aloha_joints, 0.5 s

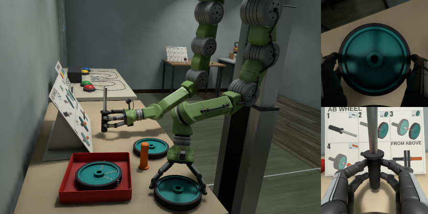R joints -16 3 -7 69 -127 -29 -124, 611 -126 84, 99 -3 -12, -3 -100 0, 23, tips 19 -20 146, 18 19 145, -18 20 146, -18 -20 146. L joints 15 -20 33 74 136 86 -60, 426 374 16, 15 36 -92, 92 -39 0, 126, tips 18 88 138, 18 -87 139, -18 -84 140, -18 84 141. Torso joints 829. Base. Camera 737 1020 536, -32 -90 -31, -95 31 7
[0.270, -0.343, 0.567, 1.287, 2.373, 1.508, -1.047, 1.00, 0.018, 0.088, 0.138, 0.018, -0.087, 0.139, -0.018, -0.084, 0.140, -0.018, 0.084, 0.141, -0.278, 0.051, -0.129, 1.209, -2.213, -0.506, -2.156, 0.18, 0.019, -0.020, 0.146, 0.018, 0.019, 0.145, -0.018, 0.020, 0.146, -0.018, -0.020, 0.146, 0.829, 0.000, 0.000, 0.000]

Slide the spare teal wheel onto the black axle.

[0.258, -0.422, 0.687, 1.389, 2.313, 1.686, -1.172, 1.00, 0.019, 0.048, 0.149, 0.018, -0.027, 0.149, -0.018, -0.027, 0.149, -0.018, 0.026, 0.149, -0.277, 0.049, -0.128, 1.212, -2.213, -0.505, -2.157, 0.06, 0.019, 0.012, 0.129, 0.019, -0.024, 0.117, -0.017, -0.023, 0.120, -0.017, 0.024, 0.119, 0.829, 0.000, 0.000, 0.000]
